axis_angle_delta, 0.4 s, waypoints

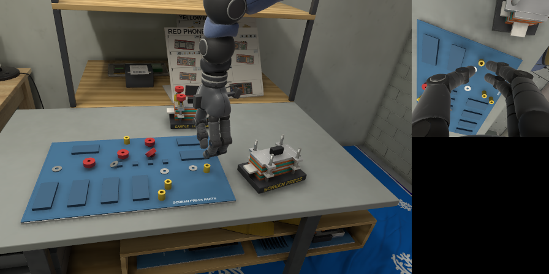R 675 -129 91, 0 0 -100, -99 13 0, 20, tips 0 -22 177, 15 20 178, -15 20 178. Base. Camera 170 295 522, 66 -54 -52, -60 -80 7

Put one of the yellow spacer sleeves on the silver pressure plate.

position: 0.0 0.0 -5.8; rotation: 0.19 -0.83 0.52 0.5; gripper: 2.0; thumb: 0.0 0.0 -0.1; index: 0.0 0.0 0.0; middle: 0.0 0.0 0.0
base: 0.0 0.0 0.0
